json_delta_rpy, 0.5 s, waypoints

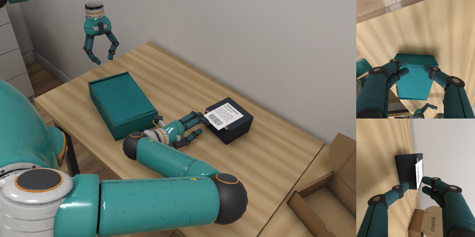R 568 -104 82, 97 -4 -24, 24 -2 97, 26, tips 0 -22 145, 12 21 146, -12 21 147. L 468 309 131, -2 -18 -98, 99 -13 1, 30, tips 0 25 145, 12 -22 146, -12 -22 146. Base. Camera 68 -528 768, 48 51 -71, 78 -62 8

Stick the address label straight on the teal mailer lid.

{"right": {"position": {"x": 33.4, "y": -1.6, "z": -4.2}, "rotation": {"roll": 0.2, "pitch": 0.4, "yaw": 0.3}, "grip": 0.21, "thumb": {"thumb_x": 0.0, "thumb_y": -0.3, "thumb_z": 0.1}, "index": {"index_x": 0.0, "index_y": 0.6, "index_z": 0.1}, "middle": {"middle_x": 0.0, "middle_y": 0.3, "middle_z": 0.1}}, "left": {"position": {"x": -0.2, "y": 0.4, "z": -0.4}, "rotation": {"roll": 0.0, "pitch": -0.1, "yaw": 0.0}, "grip": 0.23, "thumb": {"thumb_x": 0.0, "thumb_y": -1.5, "thumb_z": 0.5}, "index": {"index_x": 0.0, "index_y": -0.7, "index_z": 0.2}, "middle": {"middle_x": 0.0, "middle_y": -1.6, "middle_z": 0.1}}, "base": {"forward": -0.4, "left": 0.4, "turn_left": 0.0}}
